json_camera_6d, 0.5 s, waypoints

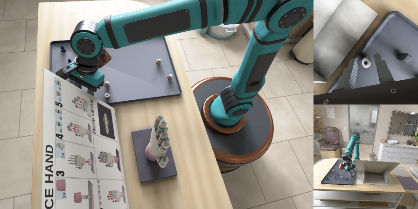R -254 -23 730, -28 72 64, -89 -45 12, 35. Camera 692, 12 -46 -88
{"arm": {"position": [-0.254, -0.023, 0.730], "rotation": [-0.371, 0.532, -0.761, -0.885, -0.450, 0.117], "gripper": 0.035}}

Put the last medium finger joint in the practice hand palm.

{"arm": {"position": [-0.255, -0.023, 0.728], "rotation": [-0.372, 0.533, -0.760, -0.885, -0.451, 0.117], "gripper": 0.009}}
